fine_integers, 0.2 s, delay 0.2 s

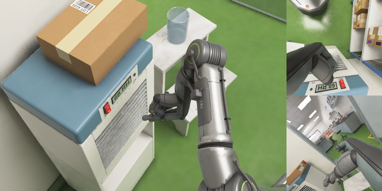R 722 -61 724, -12 97 -19, 99 12 2, 114, tips 18 -13 147, 25 124 148, 5 125 149, -15 125 145, -33 123 122. L 341 694 635, 7 90 -42, 21 40 89, 0, tips 25 -52 96, 20 -57 148, 7 -52 88, -12 -48 78, -26 -46 71. Camera -106 766 1447, 53 -8 -84, -19 -98 -3
72218,-6081,72387,-12367,-14270,-10481,11420,1774,-1264,14698,2509,12407,14843,469,12464,14914,-1493,12508,14473,-3342,12295,12239,34102,69406,63486,-3288,-25857,-16563,0,2474,-5223,9562,2037,-5741,14829,714,-5176,8844,-1205,-4774,7841,-2635,-4637,7093

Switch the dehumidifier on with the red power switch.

72211,-6070,72381,-12361,-14274,-10478,11420,1774,-1264,14699,2510,12407,14843,469,12464,14914,-1494,12507,14473,-3342,12295,12239,34101,69409,63488,-3286,-25860,-16562,9129,1829,553,14801,2272,-11827,15014,444,-11106,14842,-1514,-9639,14280,-2952,-7648,12383
